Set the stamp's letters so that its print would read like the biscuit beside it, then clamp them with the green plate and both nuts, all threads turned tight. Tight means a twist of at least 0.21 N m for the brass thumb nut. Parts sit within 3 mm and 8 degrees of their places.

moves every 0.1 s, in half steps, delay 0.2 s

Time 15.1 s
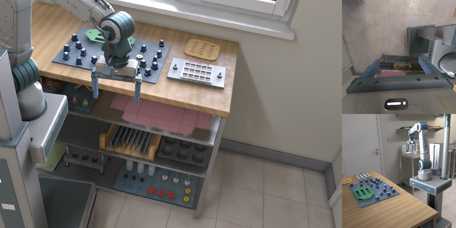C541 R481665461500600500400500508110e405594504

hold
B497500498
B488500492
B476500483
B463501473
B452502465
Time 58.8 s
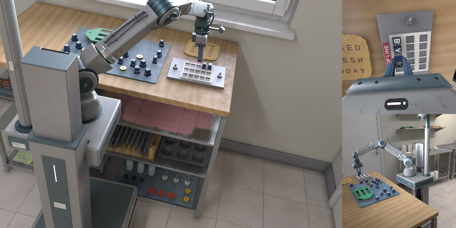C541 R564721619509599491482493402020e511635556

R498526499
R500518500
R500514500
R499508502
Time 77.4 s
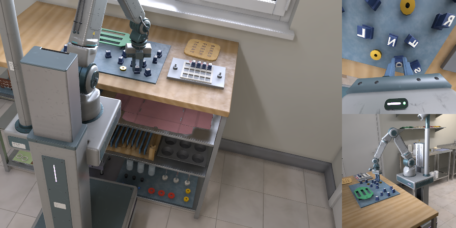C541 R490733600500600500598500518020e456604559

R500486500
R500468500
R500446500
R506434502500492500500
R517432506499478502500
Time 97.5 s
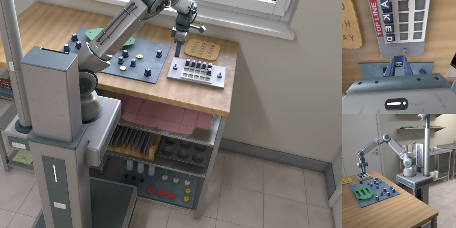C541 R539715616496600505484504401020e502619544

R594516470
R580518474504502501500
R559516481
R538510485502500501500
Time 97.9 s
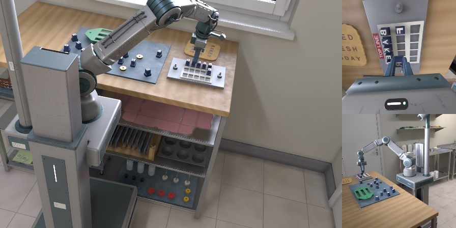C541 R560717609493599508483507402020e512628540

R519504494
R507502498500500500500
hold
hold
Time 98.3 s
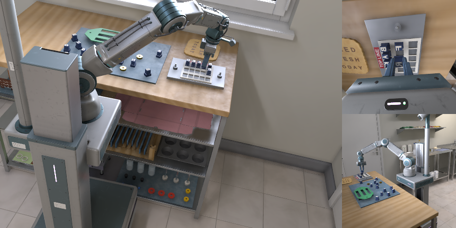C541 R569720606492599509483508402020e516633539

hold
R500506500
R500512500
R499522502
R499528502
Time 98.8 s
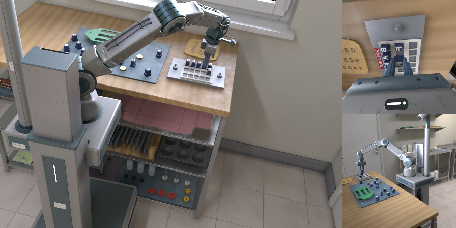C541 R569720606492599509483508402020e516634540

R499532502502502501500
R500528500
R500520500
R500514500
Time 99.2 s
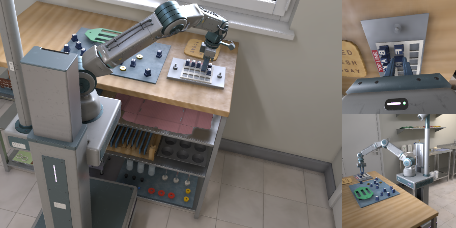C541 R569725606492599510482508402020e518636540

R501508498
R502504494498500499500
R501502496494500494500
R500504500487500489500
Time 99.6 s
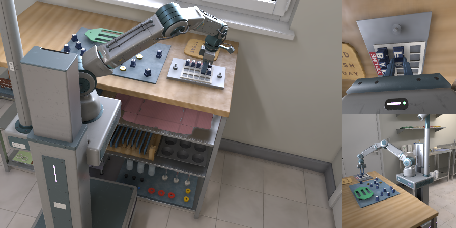C541 R569729606492599510482509402020e519637540

R499508502485500487500
R499508504489500490500
R499506502494500494500
hold
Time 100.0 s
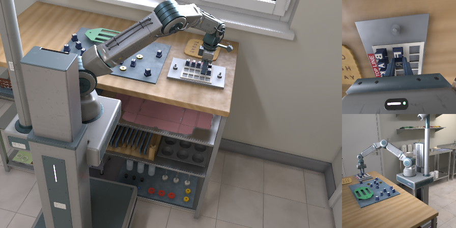C541 R569730606498600503482503402020e517636544

hold
R500500500502500501514
hold
R500500500500500500500
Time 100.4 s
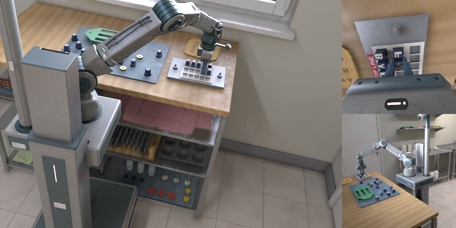C541 R569730606501600500482500402020e516636546

hold
hold
R500492500
R498478499
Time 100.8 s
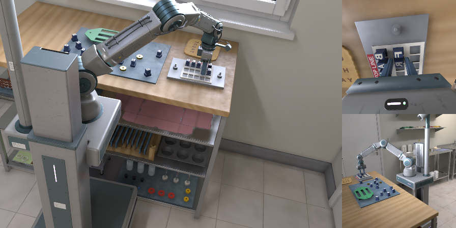C541 R569730606501600500482500402034e516636546

R498456499500502500500
R491440501500504500500
R463440511500508500500
R429452523500512500500
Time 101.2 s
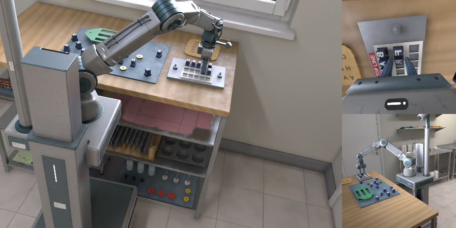C541 R569726606501600500482500402034e515634545

R403472533500514500500
R394488535500514500491e455458508
R392500534499514502500
R391500536499514502500
